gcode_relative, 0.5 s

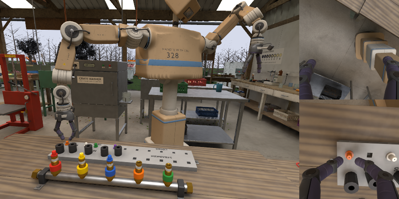R 42 -636 900, 0 0 -100, 51 86 0, 22, tips 0 -19 147, 0 19 147. L 303 358 1261, 0 0 -100, 0 -100 0, 126, tips 0 75 146, 0 -74 147. Base. Camera 848 -580 1275, -87 44 -23, 44 90 4

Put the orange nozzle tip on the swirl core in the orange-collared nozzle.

T1 G91 G1 X0.3 Y0.6 Z-10.3 A0.0 B0.0 C0.0 S21.3
